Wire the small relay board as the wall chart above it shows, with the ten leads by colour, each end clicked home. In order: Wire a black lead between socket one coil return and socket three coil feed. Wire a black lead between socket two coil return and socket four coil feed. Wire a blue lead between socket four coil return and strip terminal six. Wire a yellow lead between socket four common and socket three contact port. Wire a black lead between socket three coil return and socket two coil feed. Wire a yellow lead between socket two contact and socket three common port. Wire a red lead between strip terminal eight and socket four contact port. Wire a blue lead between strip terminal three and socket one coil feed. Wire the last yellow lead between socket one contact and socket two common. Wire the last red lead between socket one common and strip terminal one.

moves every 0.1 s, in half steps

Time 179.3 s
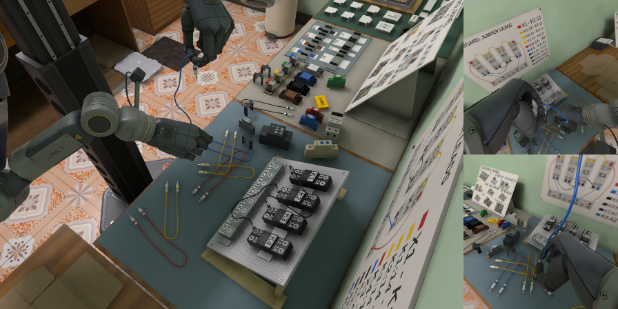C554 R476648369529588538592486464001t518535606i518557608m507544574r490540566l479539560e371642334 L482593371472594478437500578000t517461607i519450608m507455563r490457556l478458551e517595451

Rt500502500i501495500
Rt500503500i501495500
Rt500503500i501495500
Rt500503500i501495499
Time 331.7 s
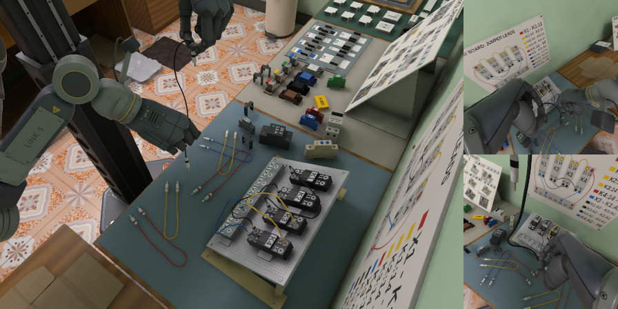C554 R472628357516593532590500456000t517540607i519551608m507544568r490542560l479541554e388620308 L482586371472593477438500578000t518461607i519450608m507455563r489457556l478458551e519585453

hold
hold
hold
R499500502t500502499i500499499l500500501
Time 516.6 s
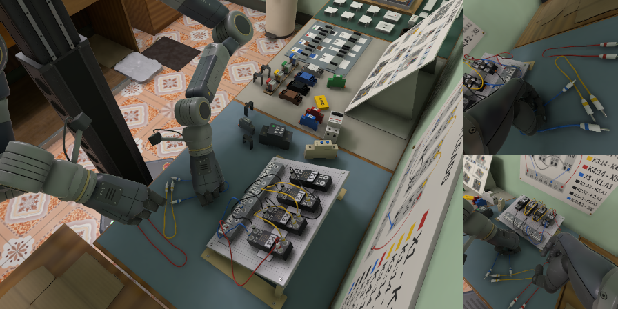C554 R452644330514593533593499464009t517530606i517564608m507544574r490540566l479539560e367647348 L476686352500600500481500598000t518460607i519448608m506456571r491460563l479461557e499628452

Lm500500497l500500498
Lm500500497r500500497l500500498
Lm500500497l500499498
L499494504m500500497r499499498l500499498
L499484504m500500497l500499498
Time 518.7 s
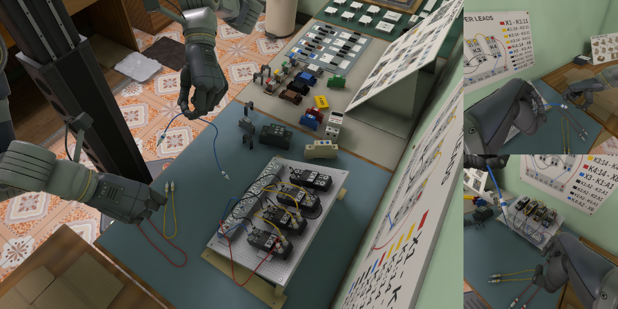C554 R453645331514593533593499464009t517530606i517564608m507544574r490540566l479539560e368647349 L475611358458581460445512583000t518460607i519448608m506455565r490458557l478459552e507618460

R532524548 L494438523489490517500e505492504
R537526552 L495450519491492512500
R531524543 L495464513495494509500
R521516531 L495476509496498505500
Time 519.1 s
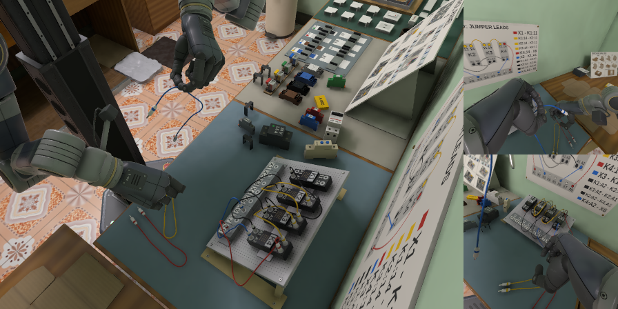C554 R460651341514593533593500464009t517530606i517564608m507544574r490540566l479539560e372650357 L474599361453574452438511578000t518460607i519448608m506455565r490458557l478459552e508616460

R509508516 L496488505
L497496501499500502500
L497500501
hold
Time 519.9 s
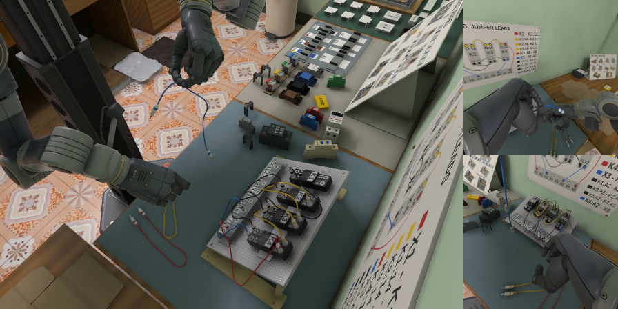C554 R462652343514593533593499464009t517530606i517564608m507544574r490540566l479539560e373651360 L474598362452573451438511578000t518460607i519448608m506455565r490458557l478459552e508616461

hold
hold
hold
hold
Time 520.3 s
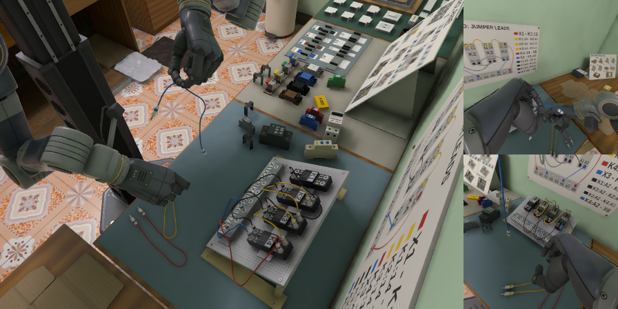C554 R462652343514593533593499464009t517530606i517564608m507544574r490540566l479539560e373651360 L474598362452573451438511578000t518460607i519448608m506455565r490458557l478459552e508617460

hold
hold
hold
hold
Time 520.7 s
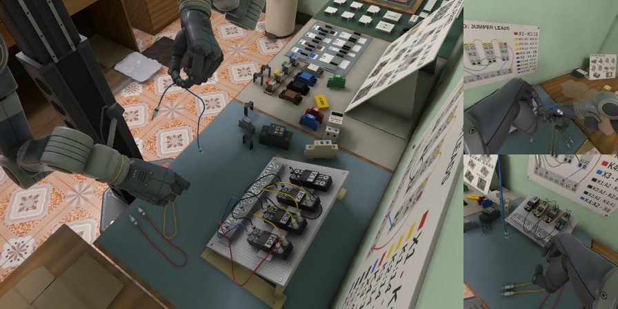C554 R462652343514593533593499464009t517530606i517564608m507544574r490540566l479539560e373651360 L474598362452573451438511578000t518460607i519448608m506455565r490458557l478459552e508617460

hold
hold
hold
hold
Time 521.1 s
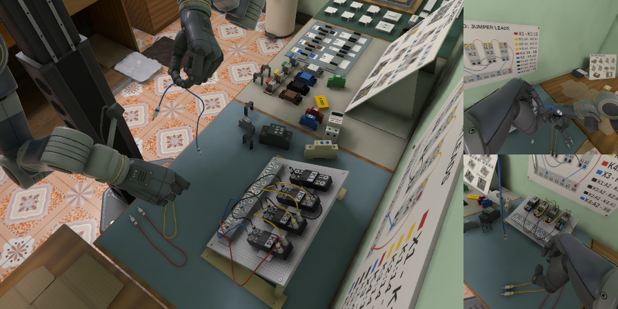C554 R462652343514593533593499464009t517530606i517564608m507544574r490540566l479539560e373651360 L474598362452573451438511578000t518460607i519448608m506455565r490458557l478459552e508617460

hold
hold
hold
hold
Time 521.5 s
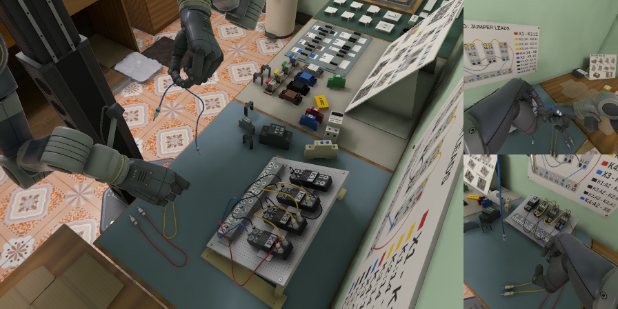C554 R462652343514593533593499464009t517530606i517564608m507544574r490540566l479539560e373651360 L474598362452573451438511578000t518460607i519448608m506455565r490458557l478459552e508617460

hold
hold
R512496519501492498500
R527492537502484494500
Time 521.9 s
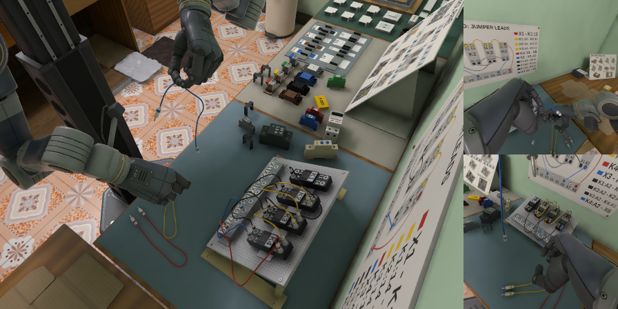C554 R463652344513593534594499466009t517530606i517564608m507544574r490540566l479539560e373650358 L474598362452573451438511578000t518460607i519448608m506455565r490458557l478459552e508617460

R541488551503476492500
R549486558503472491500
R544486554503474491500
R532490546505480493500
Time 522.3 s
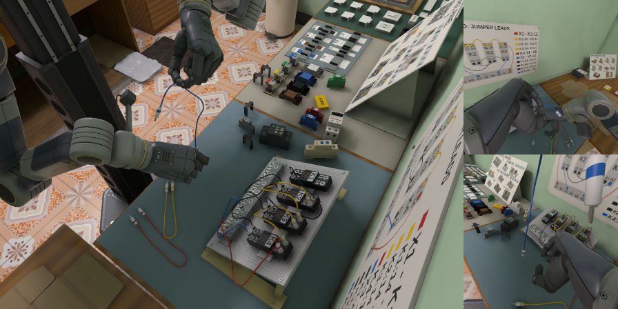C554 R472649356512592538599494484009t517530606i517564608m507544574r490540566l479539560e376648345 L474598362452573451438511578000t518460607i519448608m506455565r490458557l478459552e508617460

R518492538501488496500
R509496533501496498500
R504496531e504500501
R501498528e502500501
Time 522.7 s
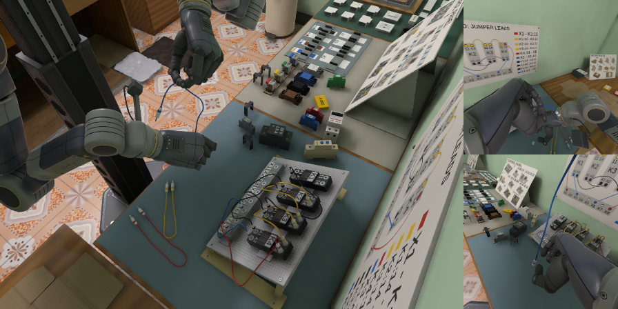C554 R475648363511591540599493489009t517530606i517564608m507544574r490540566l479539560e379647343 L474598362452573451438511578000t518460607i519448608m506455565r490458557l478459552e508616460

R498498516
hold
hold
R497502501
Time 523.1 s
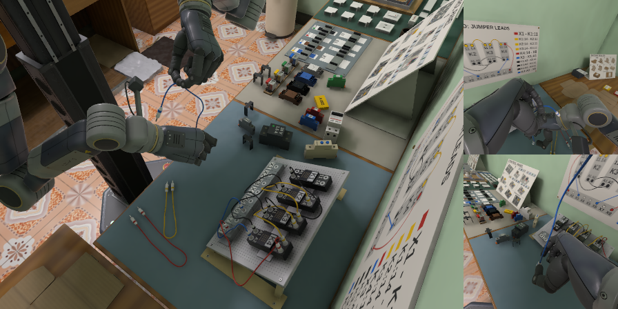C554 R475648365511591540599493489009t517530606i517564608m507544574r490540566l479539560e379647343 L474598362452573451438511578000t518460607i519448608m506455565r490458557l478459552e508616460

R497502503t500504500i500495500
R497502503t500505500i501495500
Ri501495500
Ri501494500
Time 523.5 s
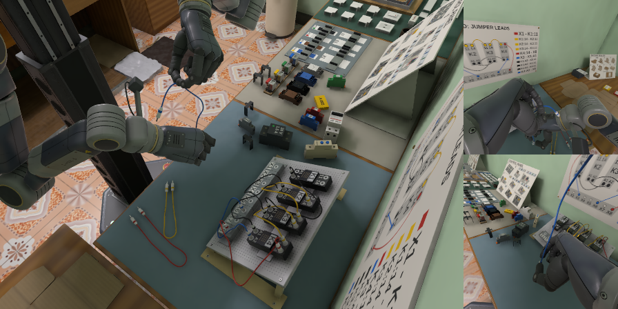C554 R475648366511591540599493489003t517534607i518560608m507544574r490540566l479539560e378647344 L474598362452573451438511578000t518460607i519448608m506455565r490458557l478459552e508616460

Ri500495500
Rt500501500i500495500
Rt500502500i500494499
Rt500503500
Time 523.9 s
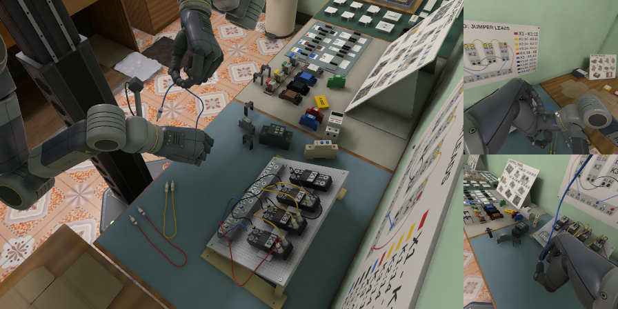C554 R475648366511591540599493489000t517535607i519554608m507544574r490540566l479539560e378647344 L474598362452573451438511578000t518460607i519448608m506455565r490458557l478459552e508616460

Rt500504500i501495499
Rt500500499i500499499
Rt501504497i501495497m500500499r500500499l500500499
Rt501505497i501494497m500500497r500500497l500500497
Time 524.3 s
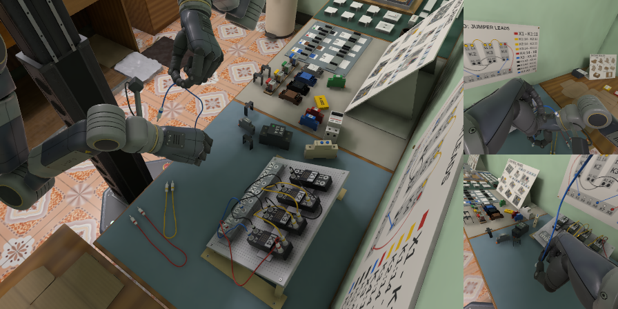C554 R475648366511591540599493489000t518537606i519551608m507544574r490540566l479539560e378647344 L474598362452573451438511578000t518460607i519448608m506455565r490458557l478459552e508616460

Ri501494497
Rt500506497i501494497m500500497r500500497
Rt500507497i501494496m500500497r500500497l501501498
Rt501508496i502493495m500500497l501501498
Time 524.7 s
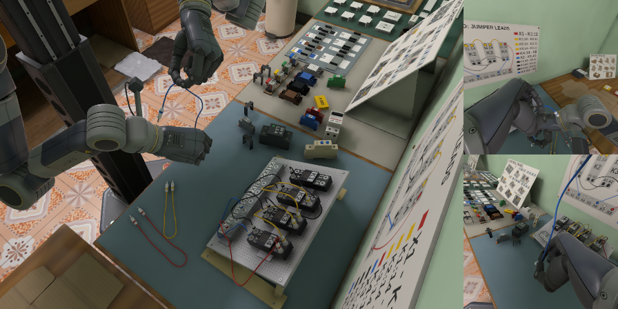C554 R475648366511591540599493489000t518537606i519550607m507544570r490540562l479539556e378647344 L474598362452573451438511578000t518460607i519448608m506455565r490458557l478459552e508616460

Rt501509496m500500497r500500497l501501498
R498496499i502492495m500500497r500500497l500500498 L499500502
R492476493500504500500t501510495i502491494m500500497l500500498 L505508510503498497500
R485454482499506502500m500500497r500501498l500500498 L512518519508496495500
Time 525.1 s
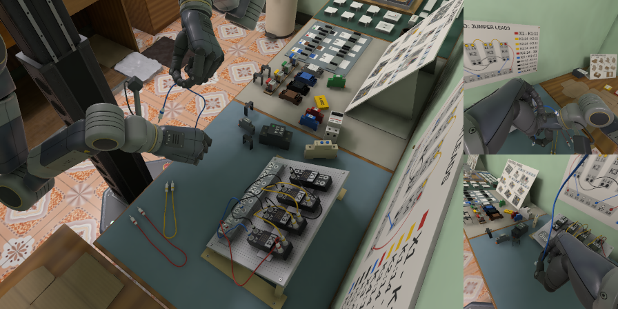C554 R475646365512591540599493488000t518538606i519550608m507544567r490540559l479540554e379647343 L474599363452573452438511577000t518460607i519448608m506455565r490458557l478459552e508617461

R480432474499510504500m500500497r500501498l500501498 L521528529513496492500
R476414466499512504500 L528534535517496489500
R477404468499512504500m500501498r499501498 L528540540517494487500e496496539
R484400475499514504500l500501499 L528544540520494486500e496496539
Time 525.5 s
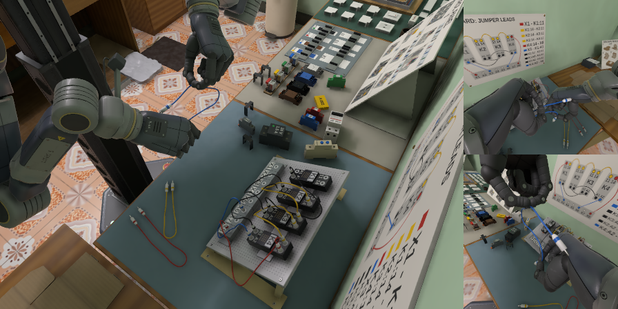C554 R470629358512592538598495480000t518538606i519550608m507544564r490541557l478541552e385639328 L480606370460582459435507576000t518460607i519448608m506455565r490458557l478459552e507617468

R492398487498514506500r500501499 L521548529519494488500e496498524
R501398498498512506500r500502499 L514548516517494487500e498500510
R508404507499512504500e578402437 L503548503515494488500e501500496
R512414513499512504500e560390439 L497544497514496490500
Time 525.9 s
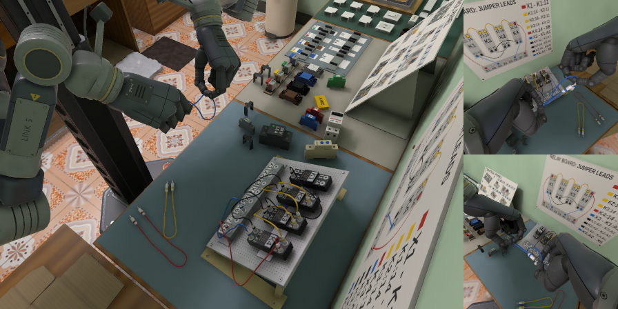C554 R471607356513593535595498470000t518538606i519550608m507545563r490543556l478542551e401620311 L484617374469590468432503574000t518460607i519448608m506455565r490458557l478459552e506617471

R510428512499510502500e541392451 L494538494511498493500
R507442511499508502500e526410465 L494530494508498495500
R505458510e516434480 L493522495506498496500
R504472508500502500500e507456488 L495514496506498496500
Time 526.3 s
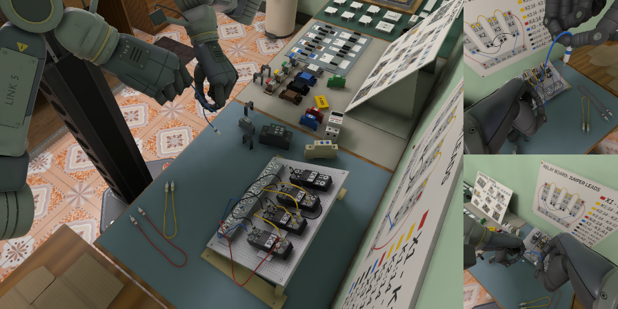C554 R473595359513593533593499464000t518538606i519550608m507545563r490543556l478542551e408600303 L483625373473593474431501573000t518460607i519448608m506455565r490458557l478459552e507617468

R501488504500502500500 L498508499
hold
hold
hold
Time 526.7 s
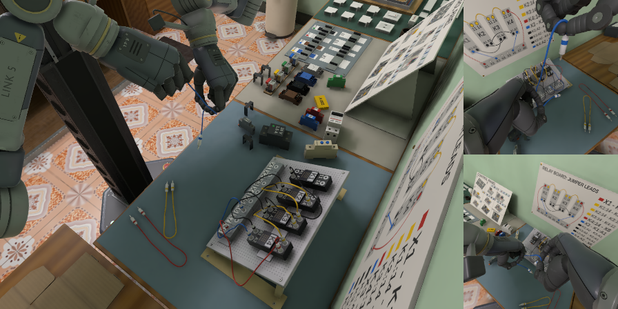C554 R473593359513593533593500463000t518538606i519550608m507545563r490543556l478542551e409597302 L484626373474593475431500572000t518460607i519448608m506455565r490458557l478459552e507617467

hold
R498498499
hold
hold
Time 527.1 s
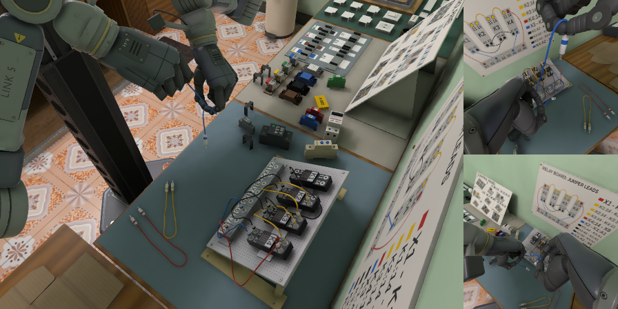C554 R473593359514593533593500464000t518538606i519550608m507545563r490543556l478542551e408597302 L484626373474593475431500572000t518460607i519448608m506455565r490458557l478459552e507617467

Li501504498
Lt500500498i500499499m500500502r500500502l501501502
Lt500507499i499491500m500503505r500503504l500501503
Lt500511501i498488500m500501505r500501505l501502506
